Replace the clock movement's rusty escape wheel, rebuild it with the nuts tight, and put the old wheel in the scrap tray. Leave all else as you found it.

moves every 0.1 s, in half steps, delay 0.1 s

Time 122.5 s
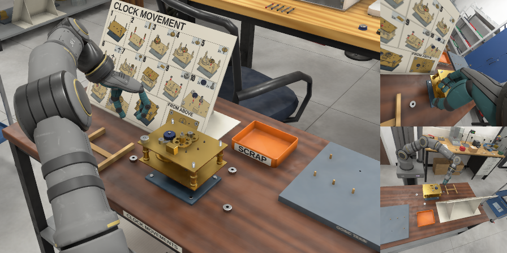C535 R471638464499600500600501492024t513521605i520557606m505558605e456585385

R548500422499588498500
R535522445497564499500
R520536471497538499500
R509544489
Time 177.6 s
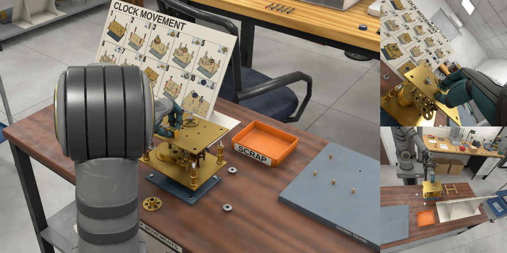C535 R493635442526592530559460570009t512532603i520553606m506554605e483560343

R469478514
R447470525
R431468535503500497500
R412476545
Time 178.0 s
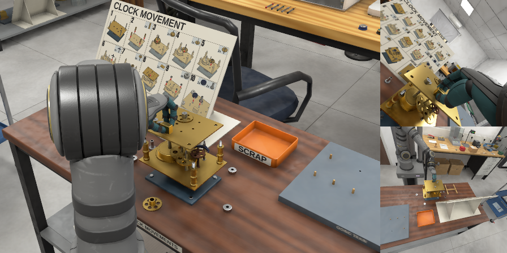C535 R488633444526591531559459570009t512532603i520553606m506554605e480560344

R396484554503502497500
R383490561t503518492m498489494e377532543
R375494563504502499500
R371498564506500498500
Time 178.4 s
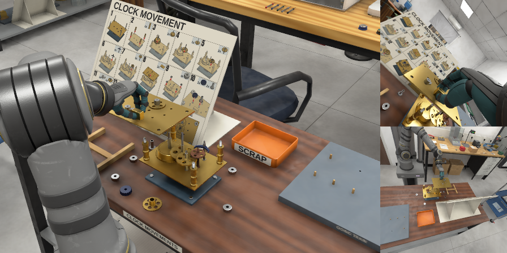C535 R472630453528591531559458569009t512532603i520553606m506554605e463562350

R377508560
R397544552504500499500
R420580540504502499500
R446606528506502498500
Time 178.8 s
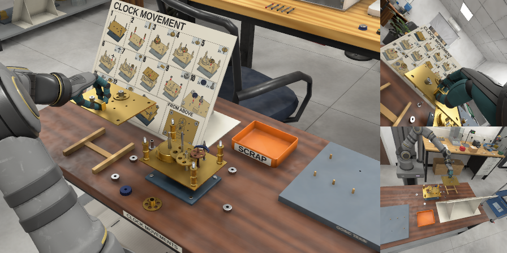C535 R451632463528590533559457568008t512532603i520553606m504553605e446571358

R462612520
R473602513506500500500
R480588511
R485568507
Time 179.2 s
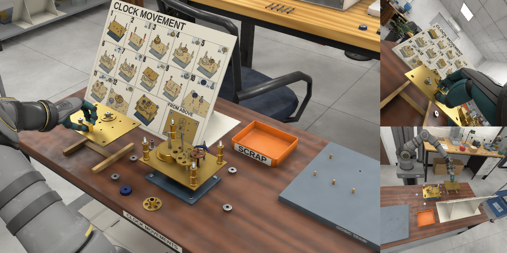C535 R442651467530589534559455567009t512532603i520553606m504553605e435584366

R491554505
R497542503
R500536500
R502526499501500502500
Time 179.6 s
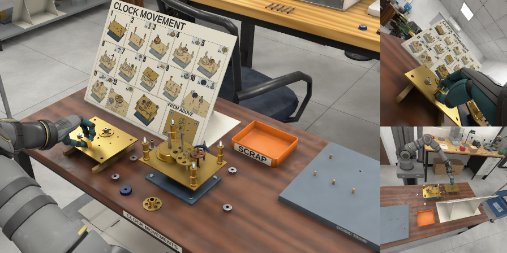C535 R440662469529589535560455566009t512532603i520553606m504553605e431591369

R501518497499500503500
R502508499497500505500
R502504499494500506500
R504502501492500507500
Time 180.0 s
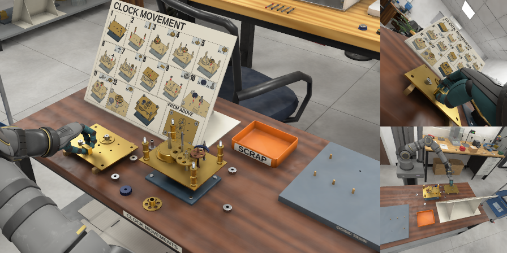C535 R440667469528590534560456567009t512532603i520553606m504553605e431593370

R504502501490500509500
R502500499492500507500
R502498499
Rt503517493m500490496
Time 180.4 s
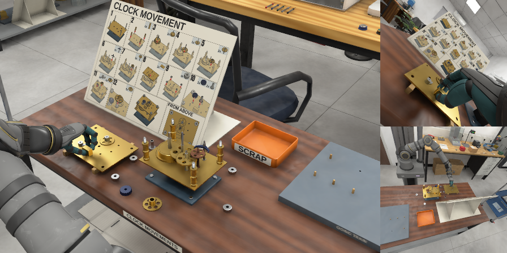C535 R440668469523593529562463569008t512532603i520552605m504553605e433591372

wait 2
R502500499t501509497i499494498m500495498
R502498499t499500500i500499500m500500499
R502496499t500499500i500501500m500501500
R502492499t500498500i500501500m500501500
R502478499t500498500i500502500m500502500
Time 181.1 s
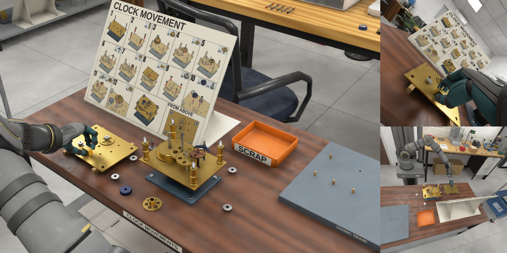C535 R440668469523593528562464569012t512530603i520554606m505555605e433591372

R502462499t500498500i500503500m500503500
R502450499t500497500i500504500m499504500
R504450499t501494501i500502500m500502500
R504462499t501494501m501500500
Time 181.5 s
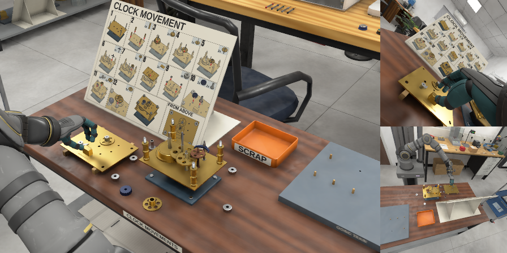C535 R440661469523593528562464569018t512527604i520558606m504558605e435588371

Rm501499500
Rt500497500
hold
hold
hold
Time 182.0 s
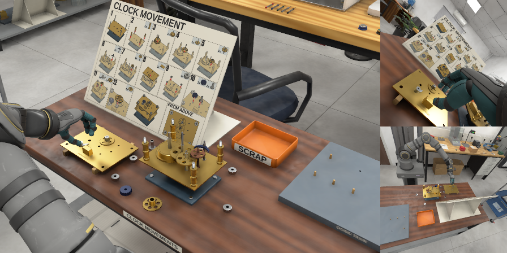C535 R440658469523593528562464569024t512521604i520558606m505558605e436586370

Rt500499500i500501500
Rt500492501i499509501m499493495
Rt500481502i497520501m499482481
Rt500473500i496527499m500480468
Rt501476498i495522497m501489467
Ri496512497
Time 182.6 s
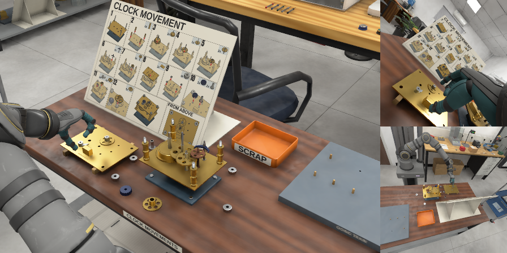C535 R440658469523593528562463569042t512504606i517577607m504540586e436586370

Rt500493498m500499491
Rm500499495
hold
R504494492497504505500t500504501i499496501
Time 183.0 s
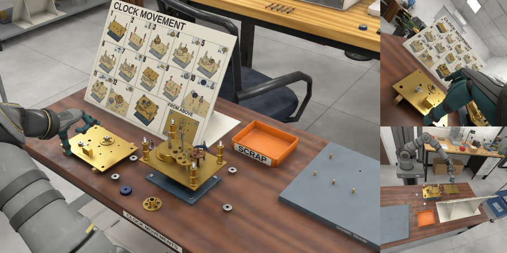C535 R440658469523593528562463569060t513490603i513589604m505537564e436586370

R508484480493510511500
R515474468488518514500t500508501i500491501
R517468461485522518500t500506500
R518466458483522518500t500510500i500491500
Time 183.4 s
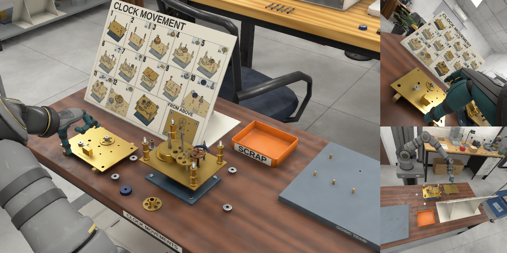C535 R441656466520595524567469567053t513495605i513583605m505537563e438583369

R518466457483522520500t500511500i500490500
R520466456485522518500t500512500i500488500
R518466458485522518500t500512500i500489500
R518468458485522518500t500510500i500488500
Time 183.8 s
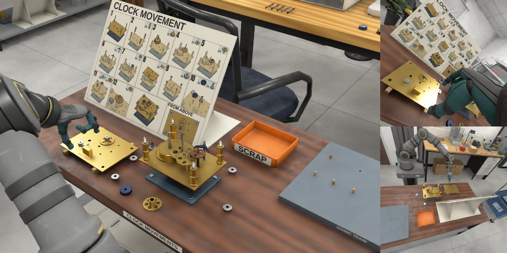C535 R443651458512598513578482560034t513507605i513570605m505537563e444577367

R520468458483522518500t500509500i500490500
R525470459483522520500t500508500i500488500
R527474460485522519500t500509500i500494500
R545480456485528526500t500509500i500494500
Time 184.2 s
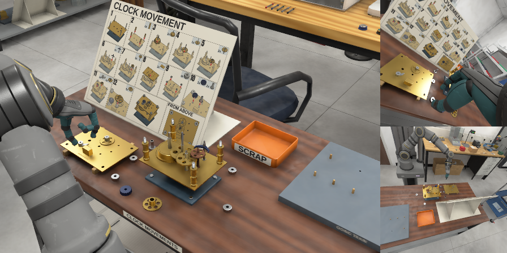C535 R446645450501600502587498549014t513519605i513555606m505537563e452571364

R571486448486536536500t501513497i502486496m500500499
R605490435486548549500t500501500i500498500m500500499
R633496424485558559500t500505499i500495499
R652500416486564568500t502520492i503482491m500500498
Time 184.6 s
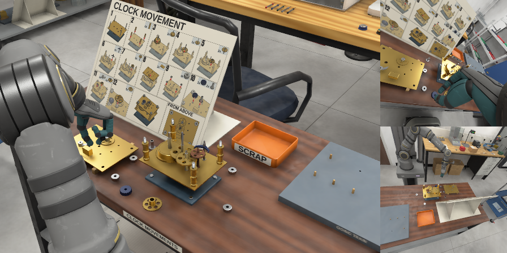C535 R455643442483598497593517532000t513529603i514546604m505537562e460566361

R659502412492566572500t499499501i499503501m500500501
R657504408500566573500m500500501
R657504406510566572500
R653508413516566570500
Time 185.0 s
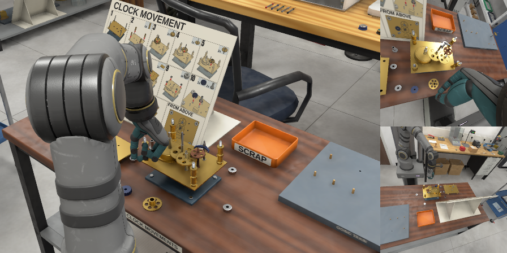C535 R483643426441580510580560492001t512529604i513549605m505537562e479560347

R649514427519568572500t500499500
R627526472524568570500
R602540537533568563500e505532633
R576548581537562551500
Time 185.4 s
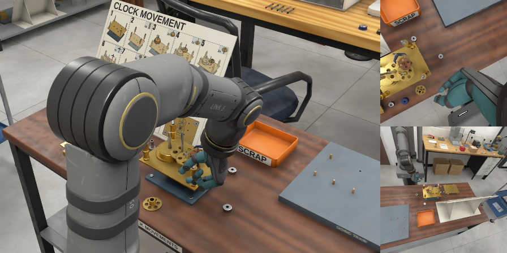C535 R504644417425552540546585476004t512527605i513550606m505537562e482560348

R556548591534550540500
R538536568525536526500
R518520538513520515500
R505508517
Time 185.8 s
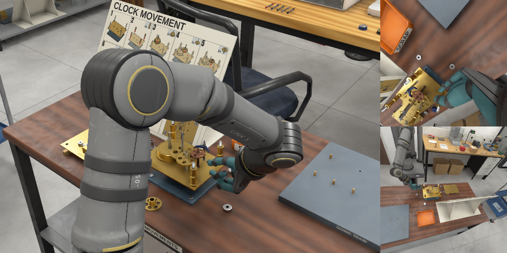C535 R515651430432522570516597484004t512527605i513550606m505537562e485568369

hold
hold
hold
hold
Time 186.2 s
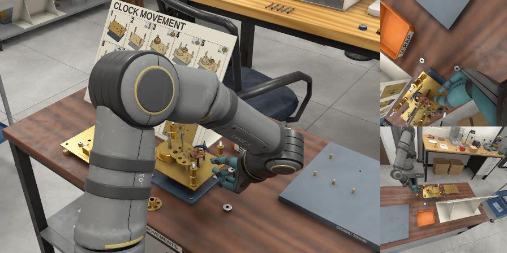C535 R516651432434519573513598486004t512527605i513550606m505537562e486569371

hold
hold
R498500501
hold
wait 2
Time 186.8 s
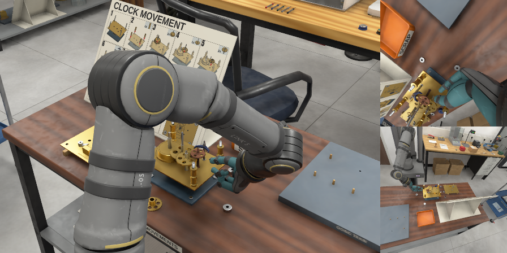C535 R516652433434519573513598486004t512527605i513550606m505537562e486569371

hold
R492498509
R483498520
R476498529
R476500529
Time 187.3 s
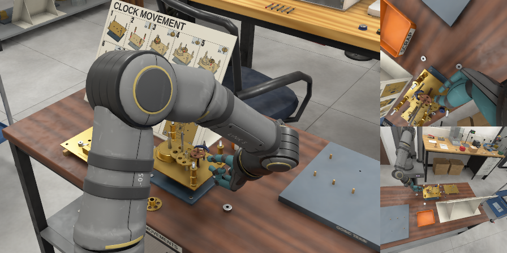C535 R514651435434519573513598486004t512527605i513550606m505537562e485569371

R478500524
R485500519
R487500517
R488500514
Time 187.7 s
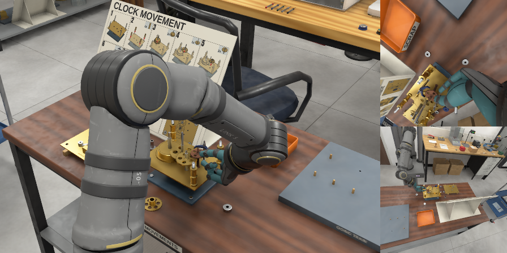C535 R510651439434519573513598486004t512527605i513550606m505537562e484569371

hold
hold
R500498500
hold
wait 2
